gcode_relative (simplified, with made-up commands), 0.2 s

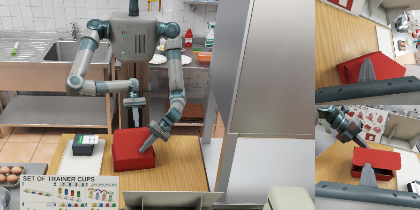R 564 38 178, 80 13 -59, 17 -99 0, 0. L 721 71 128, 27 -64 -72, 2 -74 67, 0. Base. Camera 2089 94 1264, -85 3 -53, 2 100 3

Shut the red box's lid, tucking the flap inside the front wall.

T1 G91 G1 X8.9 Y1.5 Z-23.3 A0.8 B-6.4 C-0.1 S0.0
T2 G91 G1 X-11.6 Y-1.5 Z8.0 A0.0 B0.0 C0.0 S0.4
